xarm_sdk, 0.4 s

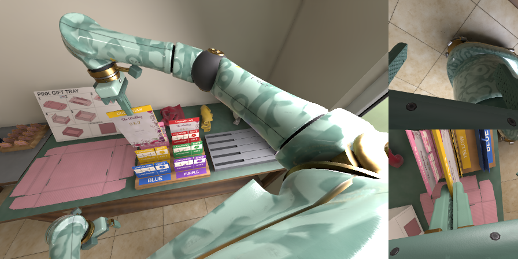R 525 -36 1145, -4 -9 -100, -93 37 0, 3. L 346 264 736, 0 0 -100, 0 -100 0, 110. Base. Head -32 48. Camera 113 -42 1434, 57 -35 -74, -53 -85 0
right.set_servo_cartesian([524.8, -35.7, 1145.2, 180.0, -5.6, -111.9])
right.set_gripper_position(20)
left.set_servo_cartesian([346.0, 264.0, 735.6, -180.0, 0.0, 0.0])
left.set_gripper_position(850)
base.move(0.0, 0.0, 0.0)
head.move(-32.0, 48.0)

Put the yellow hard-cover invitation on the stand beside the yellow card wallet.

right.set_servo_cartesian([524.4, -34.8, 1128.7, 179.9, -5.8, -111.7])
right.set_gripper_position(0)
left.set_servo_cartesian([345.9, 263.8, 735.7, -180.0, 0.0, 0.0])
base.move(-0.1, -0.1, 0.0)
